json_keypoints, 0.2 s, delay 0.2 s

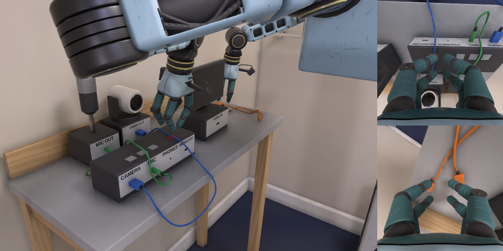R 506 -293 55, 18 -2 -98, -52 85 -11, 28, tips 18 -22 131, 19 22 131, -19 22 131, -19 -22 131. L 386 158 129, 21 0 -98, -1 100 0, 9, tips 18 13 131, 19 -12 131, -19 -13 131, -19 13 131. Base. Camera -66 675 417, 56 -73 -40, -79 -61 0
{"right": {"points": [484.1, -290.9, 173.0, 518.1, -313.8, 57.7, 493.2, -272.9, 52.3], "thumb": [18.3, -22.2, 131.0], "index": [18.6, 22.2, 131.4], "middle": [-18.6, 21.9, 131.2], "ring": [-18.6, -21.6, 131.3]}, "left": {"points": [360.1, 157.7, 246.6, 385.7, 172.8, 129.4, 386.0, 143.5, 129.3], "thumb": [18.5, 13.1, 131.1], "index": [18.6, -12.4, 130.9], "middle": [-18.6, -13.0, 131.0], "ring": [-18.6, 12.6, 130.8]}, "base": [0.0, 0.0, 0.000]}

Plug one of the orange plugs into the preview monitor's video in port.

{"right": {"points": [474.0, -269.3, 174.9, 483.4, -296.3, 55.9, 446.4, -265.2, 55.7], "thumb": [18.4, -22.9, 131.9], "index": [18.6, 23.0, 132.2], "middle": [-18.6, 21.7, 131.6], "ring": [-18.6, -21.9, 131.3]}, "left": {"points": [359.9, 157.9, 246.7, 385.5, 173.4, 129.5, 385.8, 143.1, 129.4], "thumb": [18.5, 13.5, 131.0], "index": [18.6, -13.3, 131.0], "middle": [-18.6, -12.7, 130.5], "ring": [-18.6, 13.5, 130.9]}, "base": [0.0, -0.1, 0.000]}
